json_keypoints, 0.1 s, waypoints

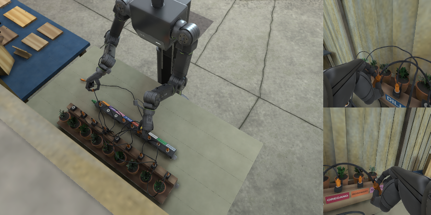R 522 -139 175, 54 34 -77, 74 -63 24, 2, tips 14 29 90, 17 49 91, 5 38 53, -9 36 47, -19 35 43. L 585 256 195, 56 -24 -79, -57 -80 -17, 2, tips 14 -29 90, 15 -49 91, 6 -38 53, -8 -36 47, -18 -35 43. Base. Camera 913 634 1314, -41 -29 -87, -58 82 0
{"right": {"points": [456.6, -180.4, 266.8, 513.7, -132.3, 172.2, 529.8, -146.2, 177.4], "thumb": [13.9, 28.7, 90.1], "index": [16.6, 48.9, 91.3], "middle": [5.3, 37.6, 52.9], "ring": [-8.6, 36.3, 47.3], "little": [-18.7, 34.8, 43.1]}, "left": {"points": [517.5, 285.1, 290.3, 578.8, 247.7, 193.6, 591.4, 265.2, 197.2], "thumb": [13.8, -29.1, 89.8], "index": [15.2, -49.2, 91.5], "middle": [5.6, -38.0, 52.6], "ring": [-8.2, -36.2, 47.4], "little": [-18.4, -35.0, 42.9]}, "base": [0.0, 0.0, 0.000]}

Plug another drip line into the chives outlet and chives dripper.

{"right": {"points": [446.3, -153.1, 229.9, 516.7, -97.6, 149.4, 529.9, -112.0, 153.6], "thumb": [16.0, 39.9, 84.1], "index": [17.3, 39.3, 86.6], "middle": [5.2, 36.5, 54.2], "ring": [-8.7, 36.0, 46.8], "little": [-17.6, 34.1, 42.9]}, "left": {"points": [549.2, 272.3, 274.6, 624.3, 227.3, 192.0, 634.0, 244.7, 193.8], "thumb": [16.8, -49.7, 77.3], "index": [20.2, -28.7, 75.5], "middle": [5.6, -37.5, 52.7], "ring": [-8.4, -34.6, 47.2], "little": [-17.8, -34.0, 43.9]}, "base": [0.0, 0.3, 0.000]}
